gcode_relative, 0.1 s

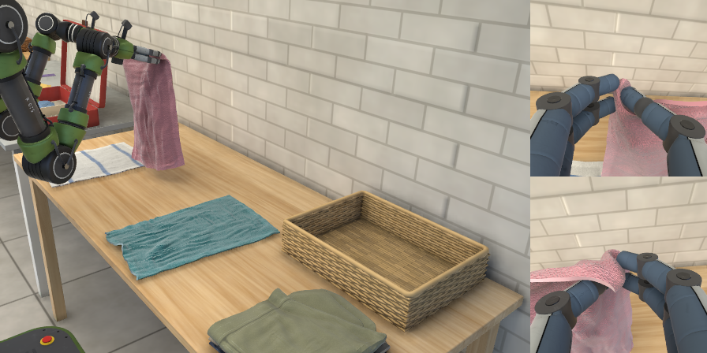R 577 -11 453, 95 0 -31, 0 -100 0, 0, tips 0 -7 146, 12 7 147, -12 8 148. L 577 209 453, 95 -10 -31, -9 -100 3, 0, tips 0 10 146, 12 -8 148, -12 -7 147. Base. Camera -180 -1498 777, 58 71 -41, 78 -62 2

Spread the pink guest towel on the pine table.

T1 G91 G1 X8.5 Y-1.8 Z-0.5 A0.0 B0.0 C0.0 S0.6
T2 G91 G1 X7.7 Y-2.0 Z-0.7 A0.1 B-0.3 C0.8 S0.0
